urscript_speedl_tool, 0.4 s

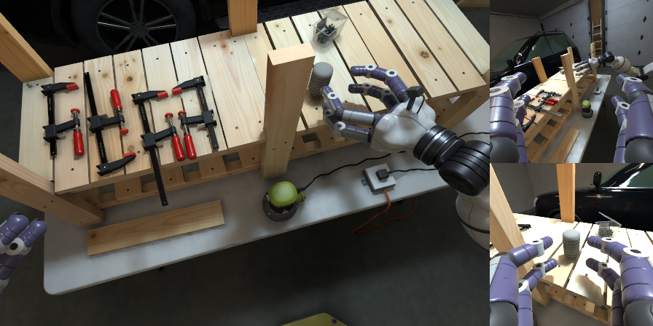R 241 642 493, -58 26 77, 80 0 60, 77, tips 29 -54 234, 29 48 234, -29 48 234, -29 -48 234. L -256 454 8, 68 7 73, 71 21 -68, 202, tips 29 117 235, 29 -117 234, -29 -117 234, -29 117 234. Camera 1047, -3 91 41, 100 3 0

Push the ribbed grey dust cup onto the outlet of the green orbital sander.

speedl(in_tool([-0.001, 0.001, 0.006, 0.00, 0.00, 0.00]), a=5) # right
rq_move(156) # right
set_thumb([0.000, 0.008, -0.003]) # right
set_index([0.000, -0.012, -0.003]) # right
set_middle([0.000, -0.012, -0.003]) # right
set_ring([0.000, 0.012, -0.003]) # right
speedl(in_tool([0.000, 0.000, 0.000, 0.00, 0.00, 0.00]), a=5) # left
rq_move(0) # left
set_thumb([0.000, 0.000, 0.000]) # left
set_index([0.000, 0.000, 0.000]) # left
set_middle([0.000, 0.000, 0.000]) # left
set_ring([0.000, 0.000, 0.000]) # left
